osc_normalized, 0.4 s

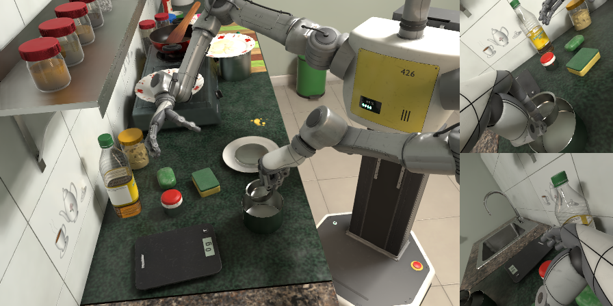R 549 -441 171, 3 88 -47, 100 -4 0, 104, tips 7 -29 125, 25 131 123, 6 131 124, -11 132 119. L 504 -134 124, 6 -6 -100, -74 67 -9, 0, tips 17 -43 133, 18 -57 134, 7 -49 68, -11 -47 60. Camera 1100 316 843, -55 -55 -62, -66 75 -8

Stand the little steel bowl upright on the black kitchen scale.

[0.000, 0.000, 0.000, 0.000, 0.000, 0.000, -1.00, 0.000, 0.000, 0.000, 0.000, 0.000, 0.000, 0.000, 0.000, 0.000, 0.000, 0.000, 0.000, 0.089, -0.032, 0.031, -0.020, -0.015, 0.000, 1.00, 0.000, 0.000, 0.000, 0.000, 0.000, 0.000, 0.000, 0.000, 0.000, 0.000, 0.000, 0.000]
